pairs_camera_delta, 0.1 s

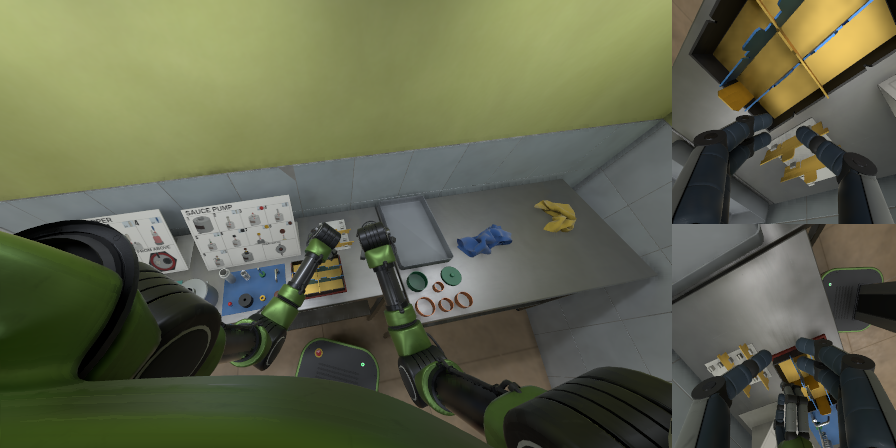R 115 100 850, 0 54 84, -16 83 -54, 26, tips 0 -22 145, 12 21 146, -12 21 146. L -41 123 956, 21 49 84, -80 -41 44, 26, tips 0 22 145, 12 -21 147, -12 -21 147. Base. Camera 970, 0 -54 -84

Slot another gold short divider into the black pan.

R: position x=+0 y=+0 z=+0 thumb thumb_x=+0 thumb_y=+0 thumb_z=+0 index index_x=+0 index_y=+0 index_z=+0 middle middle_x=+0 middle_y=+1 middle_z=+0 | L: position x=+17 y=-23 z=+18 rotation rx=+0.9 ry=+8.8 rz=+14.6 grip=+1 thumb thumb_x=+0 thumb_y=+0 thumb_z=+0 index index_x=+0 index_y=+0 index_z=+0 middle middle_x=+0 middle_y=-1 middle_z=+0 | base forward=+0 left=+0 turn_left=+0.0
